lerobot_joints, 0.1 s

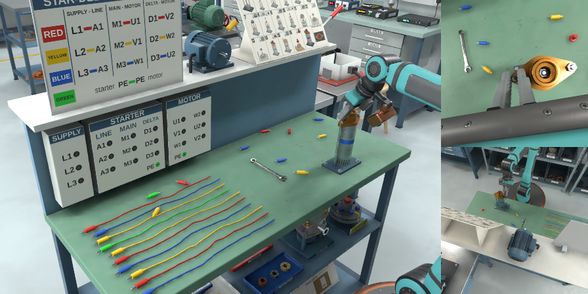R joints 6 -26 113 5 64 169, 494 -30 215, 49 3 -87, 6 -100 0, 12. Base. Camera -304 1097 811, 70 -53 -48, -60 -80 2
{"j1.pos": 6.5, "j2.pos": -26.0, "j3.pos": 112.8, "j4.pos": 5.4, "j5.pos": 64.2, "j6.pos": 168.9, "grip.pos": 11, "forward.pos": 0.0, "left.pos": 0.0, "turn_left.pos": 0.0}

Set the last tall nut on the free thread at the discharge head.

{"j1.pos": 6.5, "j2.pos": -26.2, "j3.pos": 114.0, "j4.pos": 5.5, "j5.pos": 63.2, "j6.pos": 168.7, "grip.pos": 7, "forward.pos": 0.1, "left.pos": 0.0, "turn_left.pos": 0.0}
